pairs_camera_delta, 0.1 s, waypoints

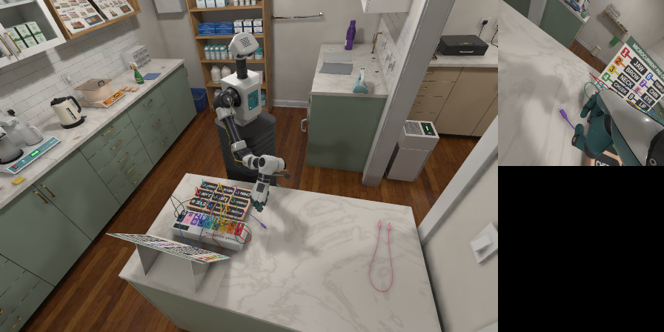R 66 202 1143, 6 76 65, -43 60 -67, 5, tips 18 32 107, 18 62 108, 7 43 74, -10 40 66, -22 39 60. Base. Camera 1898, -9 -73 -68

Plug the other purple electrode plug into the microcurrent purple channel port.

position x=-4 y=+27 z=+9 rotation rx=+3.0 ry=+11.0 rz=+7.7 grip=+1 thumb thumb_x=+0 thumb_y=+0 thumb_z=+0 index index_x=+0 index_y=+0 index_z=+0 middle middle_x=+0 middle_y=+1 middle_z=-1 ring ring_x=+0 ring_y=+0 ring_z=+0 little little_x=+0 little_y=+0 little_z=-1 | base forward=+0 left=+0 turn_left=+0.0
